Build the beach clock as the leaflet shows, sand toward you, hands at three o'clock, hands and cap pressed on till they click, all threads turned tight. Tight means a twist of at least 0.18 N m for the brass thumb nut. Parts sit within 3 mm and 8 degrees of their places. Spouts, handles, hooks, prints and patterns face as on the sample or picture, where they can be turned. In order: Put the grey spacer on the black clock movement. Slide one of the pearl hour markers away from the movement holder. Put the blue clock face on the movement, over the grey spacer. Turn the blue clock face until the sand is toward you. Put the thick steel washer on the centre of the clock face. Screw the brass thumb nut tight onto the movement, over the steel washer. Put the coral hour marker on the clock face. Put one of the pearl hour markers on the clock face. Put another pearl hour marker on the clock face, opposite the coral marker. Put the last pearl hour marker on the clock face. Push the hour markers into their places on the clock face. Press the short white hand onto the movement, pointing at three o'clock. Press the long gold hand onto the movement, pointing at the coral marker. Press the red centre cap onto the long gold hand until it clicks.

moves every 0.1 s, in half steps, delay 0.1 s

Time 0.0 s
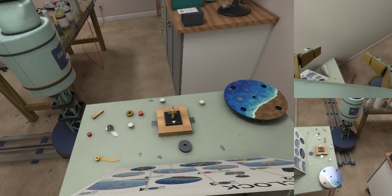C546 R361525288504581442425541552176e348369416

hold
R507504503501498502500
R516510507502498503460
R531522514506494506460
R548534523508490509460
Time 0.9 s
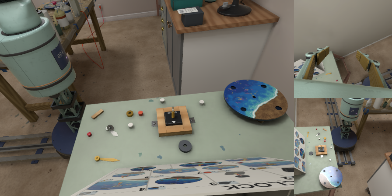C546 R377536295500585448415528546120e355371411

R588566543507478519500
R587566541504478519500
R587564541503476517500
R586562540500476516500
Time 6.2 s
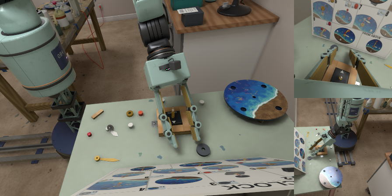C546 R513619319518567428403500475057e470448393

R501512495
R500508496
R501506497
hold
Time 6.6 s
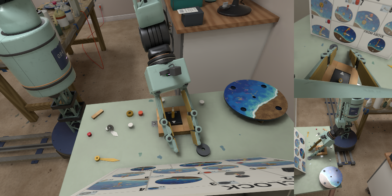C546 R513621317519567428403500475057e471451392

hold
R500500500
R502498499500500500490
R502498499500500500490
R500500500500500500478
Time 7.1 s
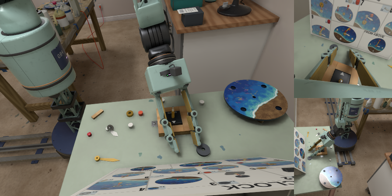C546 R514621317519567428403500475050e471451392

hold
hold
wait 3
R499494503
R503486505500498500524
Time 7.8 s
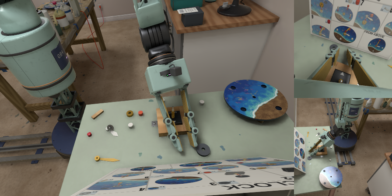C546 R514621317519567428403500475033e471451392

R512472509500494500500
R524462509500490500500
R536456506500488500500
R541460503499486498500
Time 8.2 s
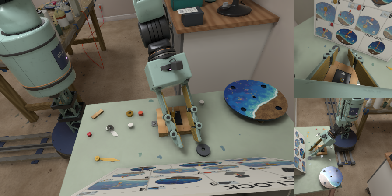C546 R516616319521567429404500471052e469446393

R538472501499488498500
R527484498499492498500
R515496498
hold
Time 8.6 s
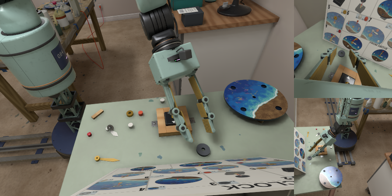C546 R523610319527566430407500464057e467442395

R500500500500498500500
hold
hold
R501504497
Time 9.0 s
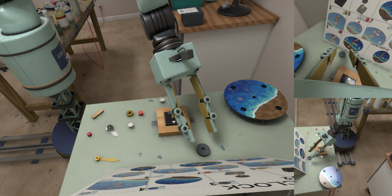C546 R524610319528566430407500463058e467442394

R501510495
R504520491
R506528487
R508534482
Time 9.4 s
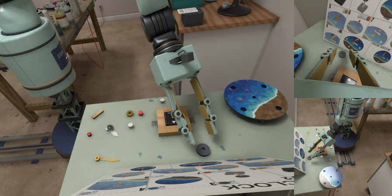C546 R524612318528566431407500463058e467444393

R507536480
R504530484
R505522488
R503514493
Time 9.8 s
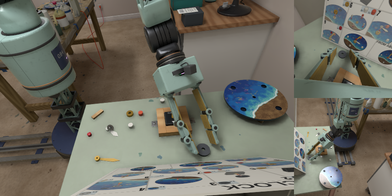C546 R525619314527566430407500463058e470451390

R502510496
hold
hold
R500500500500500500476
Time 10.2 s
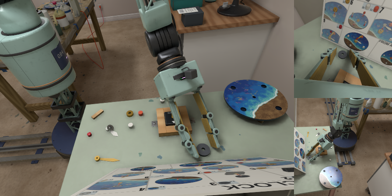C546 R526621313528566430407500463058e471453389

hold
hold
hold
hold
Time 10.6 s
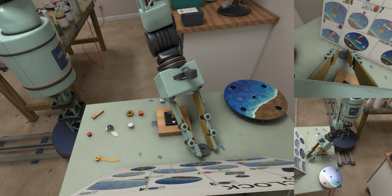C546 R526621313528566430407500463039e471453389

hold
R500500500500500500494
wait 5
R499494503
R497488507
R493472516499500498500
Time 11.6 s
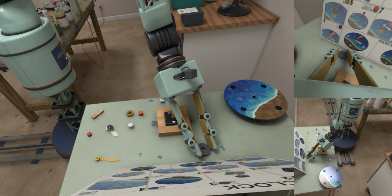C546 R526621313528566430407500463038e470453389

R487460524499502498500
R478444537499504498500
R471434545
R463432555500506500500
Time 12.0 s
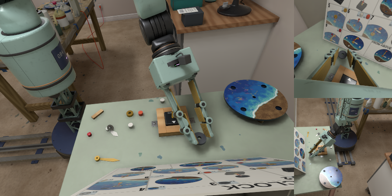C546 R523611319529565430407502464038e468445393

R457436561500506500500
R453448565
R451462566499506503500
R459480559500506504500
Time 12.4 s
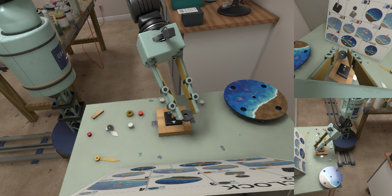C546 R514599332528565429406503465038e463431403

R466494548
R476504530501504506500
R485508518
R492508507
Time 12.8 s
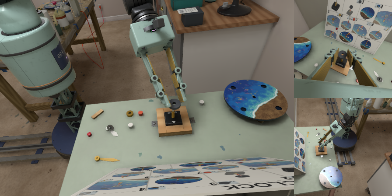C546 R507597341525566429405501468038e462427410

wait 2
R500500500
hold
R500502500
R501504502
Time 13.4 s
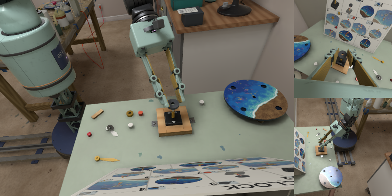C546 R507598341524566429405500468038e463427411

R501506502
R500512500
R500520500
R500526500
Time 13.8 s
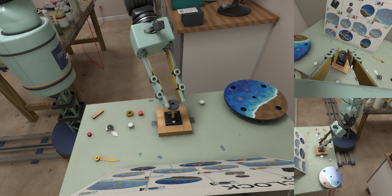C546 R507599342524566429405500468038e464428411

R500528500
R500526500
R500520500
R501512502
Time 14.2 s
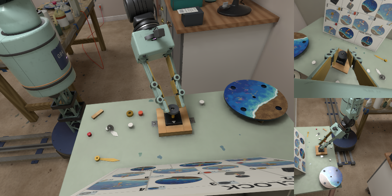C546 R507605342524566429405500468038e467433409

hold
hold
hold
R499504498
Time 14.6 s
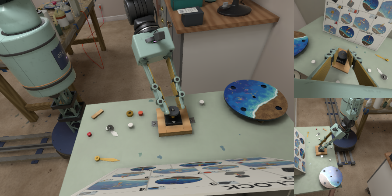C546 R507607342524566429405500468038e468435409

R499508498
R500516500
R501522502
R501526502
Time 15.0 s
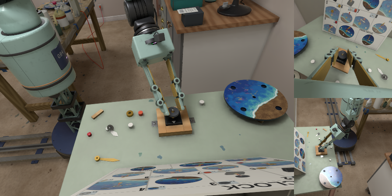C546 R507608342524566429405500468038e469436409

R500524500
R500518500
R500512500
R500506500
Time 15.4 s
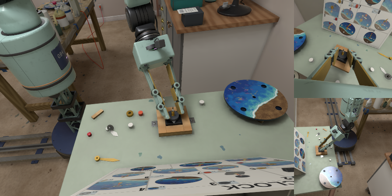C546 R507613342524566429405500468038e471441408

hold
hold
R500500500500500500511
hold
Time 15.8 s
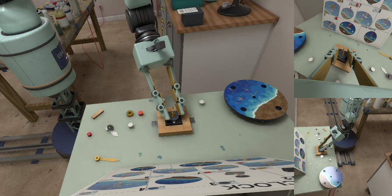C546 R507614342524566429405500468038e472441408

hold
hold
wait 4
R499496503
R498488508500498500484
